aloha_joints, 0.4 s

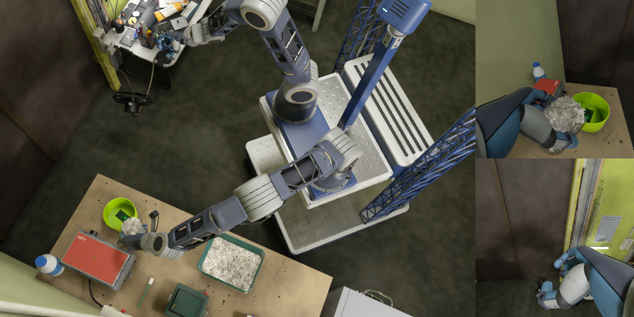R joints 21 19 -30 135 -41 -35 91, 586 -434 273, 67 21 -71, 30 -95 0, 19, tips 14 18 91, 14 62 92, 5 37 62, -8 34 55. L joints 18 58 17 77 57 26 -48, 871 99 148, -5 -59 -81, -100 0 6, 62, tips 13 -2 105, 18 -77 105, 3 -77 105, -11 -77 102. Torso joints 387. Camera 702 503 1545, -16 -35 -93, -93 36 2
[0.318, 1.010, 0.293, 1.344, 0.999, 0.454, -0.834, 0.77, 0.013, -0.002, 0.105, 0.018, -0.077, 0.105, 0.003, -0.077, 0.105, -0.011, -0.077, 0.102, 0.369, 0.329, -0.524, 2.350, -0.717, -0.605, 1.583, 0.24, 0.014, 0.018, 0.091, 0.014, 0.062, 0.092, 0.005, 0.037, 0.062, -0.008, 0.034, 0.055, 0.387]

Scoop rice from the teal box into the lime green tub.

[0.228, 1.188, 0.267, 1.051, 0.937, 0.550, -0.789, 0.59, 0.016, -0.048, 0.094, 0.017, -0.051, 0.103, 0.003, -0.063, 0.103, -0.011, -0.070, 0.102, 0.369, 0.329, -0.524, 2.350, -0.717, -0.605, 1.583, 0.24, 0.014, 0.018, 0.091, 0.014, 0.062, 0.092, 0.005, 0.037, 0.062, -0.008, 0.034, 0.055, 0.387]
